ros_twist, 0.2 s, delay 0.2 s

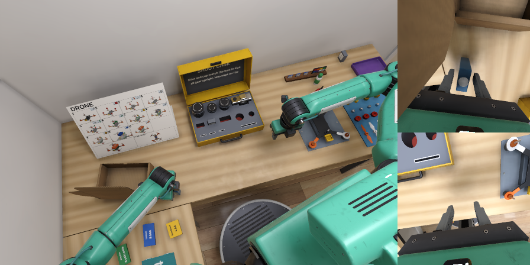R 401 -205 151, 0 0 -100, -26 -97 0, 46. L 450 303 66, 0 0 -100, 84 -55 0, 44. Base. Camera 189 226 1097, 39 -14 -91, -49 -87 -8

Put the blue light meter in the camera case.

right_twist: {linear: {x: 0.000, y: 0.000, z: 0.000}, angular: {x: 0.00, y: 0.00, z: 0.00}}
right_gripper: {position: 0.046}
left_twist: {linear: {x: 0.000, y: 0.004, z: 0.000}, angular: {x: -0.02, y: 0.00, z: 0.02}}
left_gripper: {position: 0.001}
cmd_vel: {linear: {x: 0.000, y: 0.000}, angular: {z: 0.00}}
